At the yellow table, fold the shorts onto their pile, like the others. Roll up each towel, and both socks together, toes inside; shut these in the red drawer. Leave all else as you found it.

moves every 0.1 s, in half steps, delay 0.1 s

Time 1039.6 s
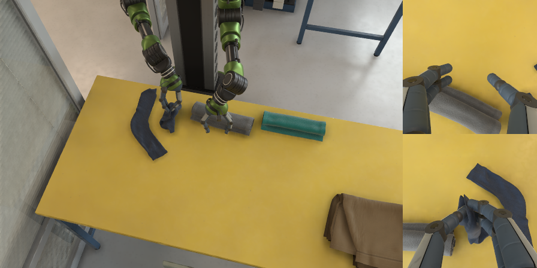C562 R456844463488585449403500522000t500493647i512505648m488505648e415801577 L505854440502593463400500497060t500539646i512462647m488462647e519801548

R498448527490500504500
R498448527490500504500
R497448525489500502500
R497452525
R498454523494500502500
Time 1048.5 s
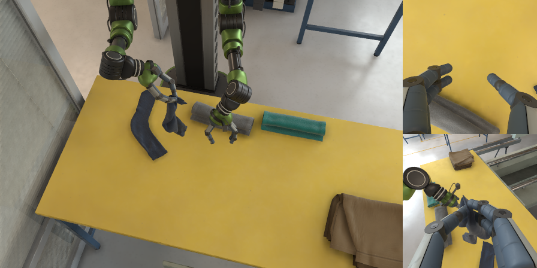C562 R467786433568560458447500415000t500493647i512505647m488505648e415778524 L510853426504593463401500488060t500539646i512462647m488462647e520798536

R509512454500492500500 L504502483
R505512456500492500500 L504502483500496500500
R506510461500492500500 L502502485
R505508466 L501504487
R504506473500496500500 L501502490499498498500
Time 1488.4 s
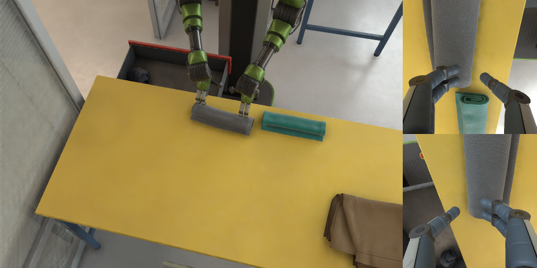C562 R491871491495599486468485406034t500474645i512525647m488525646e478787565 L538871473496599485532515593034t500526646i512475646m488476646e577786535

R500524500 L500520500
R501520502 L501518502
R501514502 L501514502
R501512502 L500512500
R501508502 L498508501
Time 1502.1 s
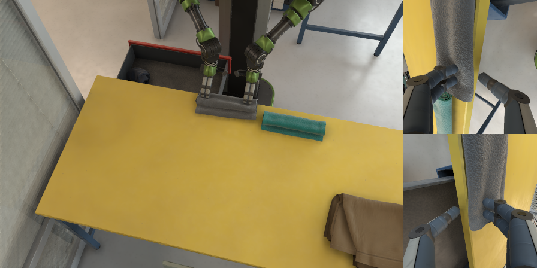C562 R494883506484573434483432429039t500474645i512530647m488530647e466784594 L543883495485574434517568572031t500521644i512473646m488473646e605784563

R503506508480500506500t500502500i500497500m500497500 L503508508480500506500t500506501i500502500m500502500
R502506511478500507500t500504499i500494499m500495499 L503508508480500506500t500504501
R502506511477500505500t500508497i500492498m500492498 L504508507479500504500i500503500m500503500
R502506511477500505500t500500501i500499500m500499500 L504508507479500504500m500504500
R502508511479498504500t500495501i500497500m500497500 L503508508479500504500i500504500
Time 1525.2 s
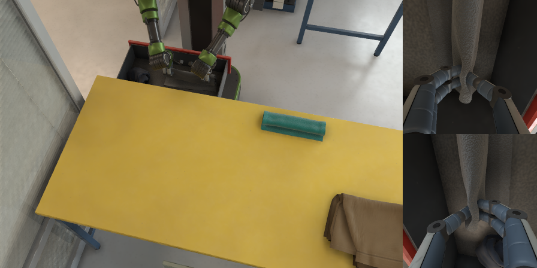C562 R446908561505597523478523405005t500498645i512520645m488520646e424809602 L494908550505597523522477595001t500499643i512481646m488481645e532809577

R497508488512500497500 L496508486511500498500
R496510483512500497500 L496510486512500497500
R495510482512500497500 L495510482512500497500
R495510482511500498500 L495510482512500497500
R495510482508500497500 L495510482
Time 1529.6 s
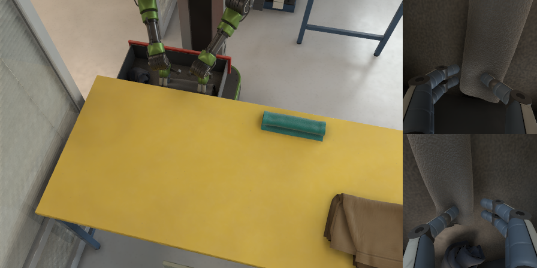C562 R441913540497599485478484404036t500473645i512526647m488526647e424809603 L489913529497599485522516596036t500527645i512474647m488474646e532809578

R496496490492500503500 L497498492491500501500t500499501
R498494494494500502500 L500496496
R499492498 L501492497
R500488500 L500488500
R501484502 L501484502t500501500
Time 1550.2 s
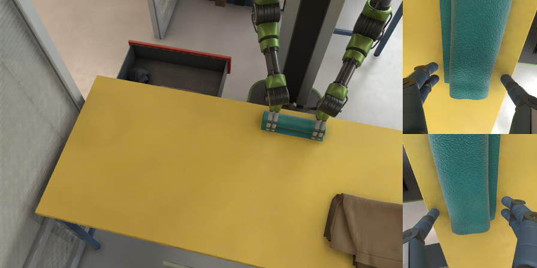C562 R568878467497599487478486404107t500437646i512561647m488562647e555786536 L616878456497599487523514596107t500563646i512439647m488439647e653786516

R500502500504500500500m500488500 L498502501
R500502500506500499500t500511500i500489500m500488500 L500502500504500500500t500489500i500511500m500512500
Rt500511500i500489500m500488500 L501502502504500500500t500489500i500511500m500512500
R500502500504500500500t500511500i500489500m500488500 L500502500504500500500t500489500i500511500m500512500
R501502502504500500500t500511499i500489499m500488500 L499502503503500498500t500489500i500511500m500512500
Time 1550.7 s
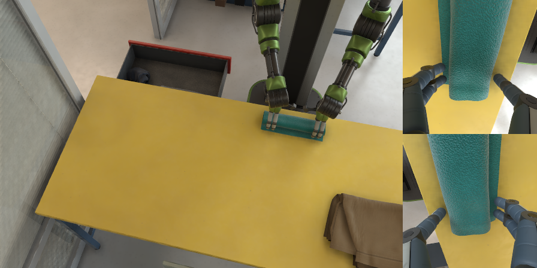C562 R568879467497599489478489403079t500451646i512547647m488546647e555785534 L616879456497599489523511597078t500548646i512452647m488454647e652786514

R499502503t500511499i500489499m500488500 L499502503503500498500t500488500i500511500m500512500
R499502503503500498500t500512500i500488500m500488500 L499500503503500498500t500488500i500512500m500512500
Rt500512500i500488500m500488500 L498500501t500488500i500512500m500512500
Rt500511500i500489500m500495500 Lt500498499i500501499m500501499
Rt500505500i500495500m500495500 Lt500495499i500504499m500504499
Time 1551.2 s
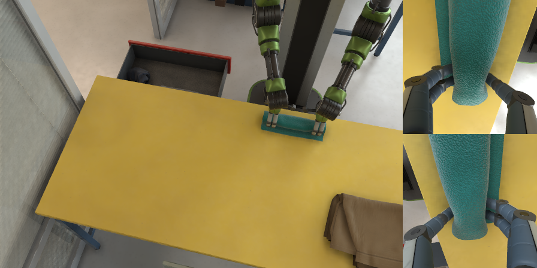C562 R567879467498600492477492403044t500468646i512530647m488529647e556785532 L616879456499600492523508597044t500531646i512469647m488471647e651785512

Ri500499500m500499500 L501500502t500493499i500505499m500505499
R501500502t500503499i500498499m500496499
Rt500506499i500496499m500495499 Lt500495499
Rm500495499 L501500502t500496499i500504499m500504499
Rt500504499m500496499 Lt500496499i500504499m500504499
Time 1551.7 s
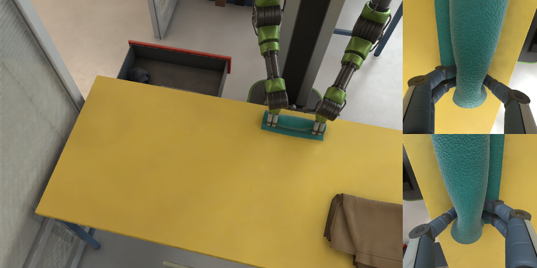C562 R568879467498600492477492403032t500475645i512525646m488524646e556785532 L616879456499600492523508597032t500524645i512474646m488476646e650785512

Rt500504499i500496499m500496499
Li500503500m500503500
Ri500497500m500497500 Li500503500m500503500
Ri500497500 Lt500498500
Ri500498500 Lt500497500i500503500m500503500
Rt500501500
Ri500499500m500499500 L501502502
Rt500500501
R499502503498500501500t500499500i500500501m500500501 Lt500499500
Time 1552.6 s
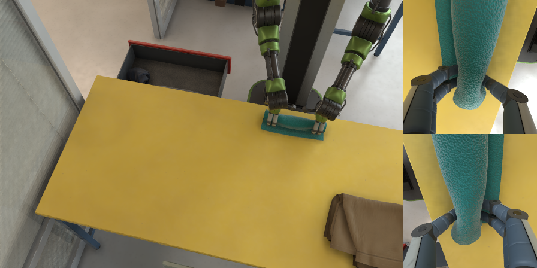C562 R568879467498600492478492403025t500479645i512521646m488520646e556785532 L616879456499600492523508597025t500521644i512477646m488480646e650785512

L501500502498500501500t500500501i500501500m500501500
hold
hold
Rt500501501
hold
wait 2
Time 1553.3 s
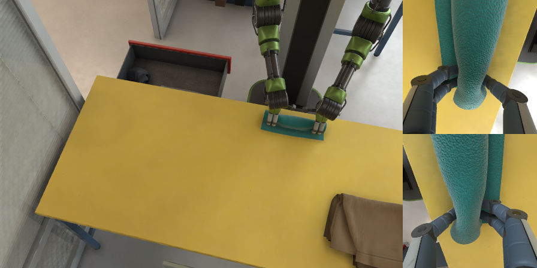C562 R568880467498600491478491403027t500478645i512522647m488521647e556785532 L616879456498600491523509597027t500523646i512477647m488479646e651785512

Lt500499500
hold
Rt500502499
hold
hold
Rt500501500
Rt500504499i500496499m500496499 Lt500496498i500503499m500503499
Rt500506499i500495499m500495499 Lt500494498i500505499m500504499
hold
Rt500505499i500496499m500496499
Rt500505499i500496499m500496499 Lm500503499
Ri500496499 Lt500497499
R500500500i500496499 Li500503499
Ri500496499m500497499 Lm500503500
hold
Rt500504499m500497499
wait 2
R499498503 L501498502
R499494503 L501494502
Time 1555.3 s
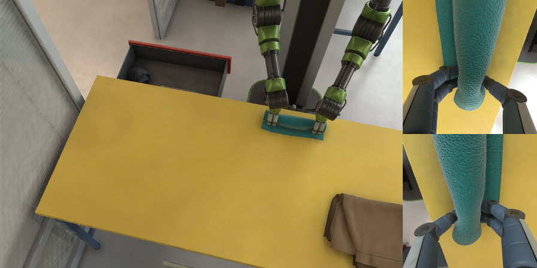C562 R568879467498600491478491403018t500482645i512518646m488517646e556785532 L616879456498600491523509597021t500519644i512480646m488482646e651785512

R500488504498502501500 L501488502498500501500
R500484504i500497499m500497499 L502482503
R500478507496500500500 L501478506496500500500
R501474509494500501500 L504474510496500500500
R502472511494500501500 L504472510494500501500t500497500
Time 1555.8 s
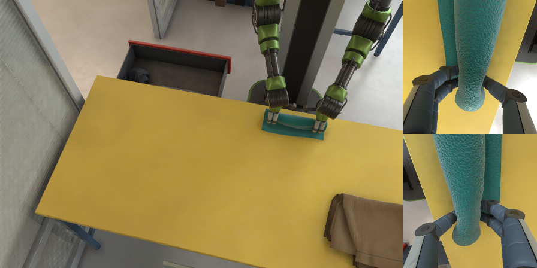C562 R568877468498600491477490403016t500483645i512517646m488516646e555785535 L616877456498600491523510597020t500519644i512480646m488483646e652786514

R503470512494500501500 L504470510492500503500
R503470512492500503500 L504470514492500503500m500503499
R503472517492500503500 L504470514492498503500t500497499i500503500
R504472518492500503500 L504472518492498503500t500497499
R504474521491500501500 L504474518491500501500i500503500m500504499
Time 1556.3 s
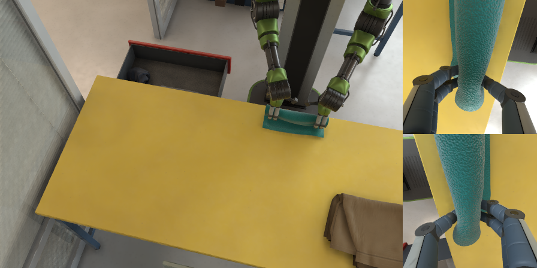C562 R568871470496599485477484404016t500483644i512517646m488516646e554787544 L616870459496599485522516596019t500518645i512481646m488483646e656787522

R505474523489500502500 L505474523489500502500t500497499
R506474525489500502500 L506474525489500502500
R507474526490500504500 L507474526489500502500i500503499
R507476526490500504500 L507476526489500502500
R505478527490500504500 L507478526489500502500
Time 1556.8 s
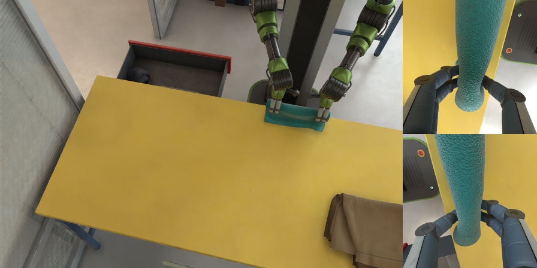C562 R569865474495597478478478405016t500484644i512517646m488516646e553787554 L617865463495597478522523595018t500517644i512482646m488483646e661787531

R507478526489500502500 L507478526490500504500
R507478526488500503500 L507478526490500504500
R506478529488500503500 L508478528488500503500
R506478529488500503500 L506480529488500503500
R505480527488500503500 L506480529488500503500
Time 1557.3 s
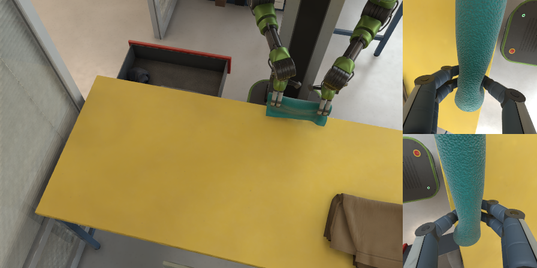C562 R570861479493596471478470407016t500484644i512517646m488516646e551787561 L618861468493596471521529593017t500517644i512482646m488483646e666787537

R507482526489500502500 L507482526489500502500
R506482525489500502500 L507482526489500502500
R505484523489500502500 L508484524489500502500
R504488521492500503500 L506488520490500504500
R503490517494500501500 L503490517
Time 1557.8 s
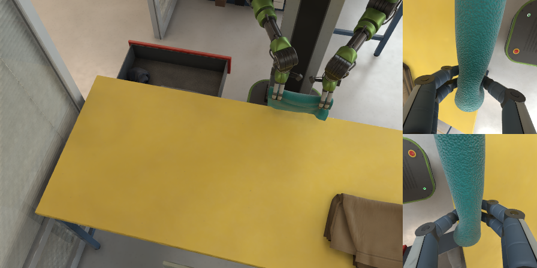C562 R571857484491593464478463410015t500484644i512517646m488516646e548786570 L620857473492593464521537591017t500517644i512482646m488483646e672785545

R504494514494500501500 L503494512496500500500
hold
L502498503
hold
hold
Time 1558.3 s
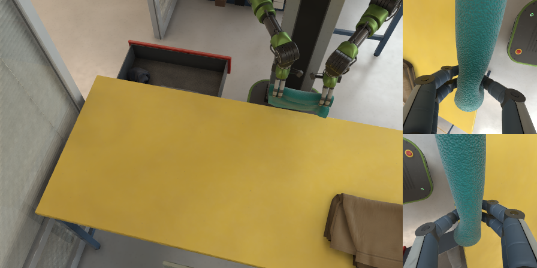C562 R572856486490591460479459411015t500484644i512517646m488516646e546785574 L620856475491592461520540589017t500517644i512482646m488483646e675785547

hold
hold
hold
hold
hold
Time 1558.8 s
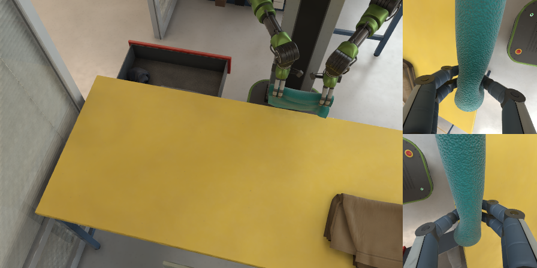C562 R572856486490591460479459411015t500484644i512517646m488516646e546785574 L620856475492592461520540589017t500517644i512482646m488483646e675784547

hold
hold
hold
hold
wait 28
B500496500
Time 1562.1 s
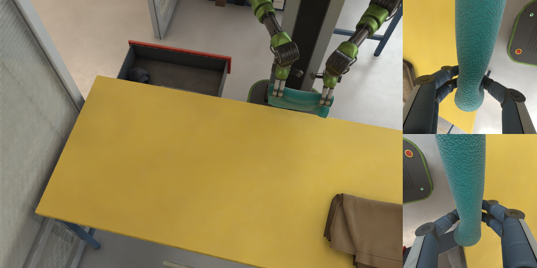C562 R572856486490591460479459411015t500484644i512517646m488516646e546785574 L620856475492592461520540589017t500517644i512482646m488483646e675785547

B499489500
B497481500
B496474500
B496467500
B495461501
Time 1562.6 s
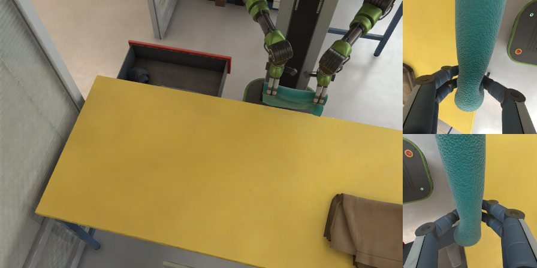C562 R564856489490591460479459411015t500484644i512517646m488516646e540785576 L612856478491592461520540589017t500517644i512482646m488483646e668785550

R497498502 B494455501
B494450501
L499498503498500501500 B493446500
B493442500
B492438501
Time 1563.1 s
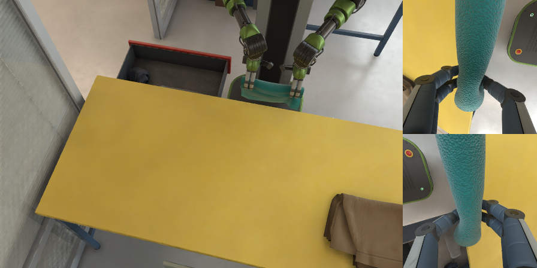C562 R536856500490591460479459411015t500484644i512517646m488516646e510785587 L584856488491591460520541589017t500517644i512482646m488483646e639784561

B492435501
B491433501
B491431500
B491431501
B492432501
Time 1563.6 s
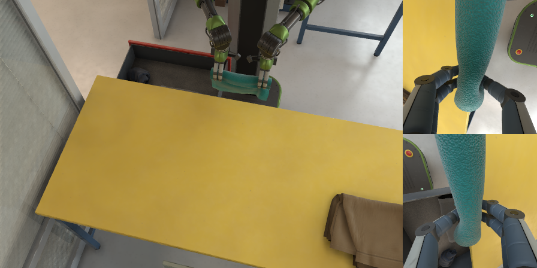C562 R505856511491591460479459411015t500484644i512517646m488516646e482785597 L553856500491591460520541589017t500517644i512482646m488483646e611784571

B492433501
B491434500
B491436500
B492440501
B493444501
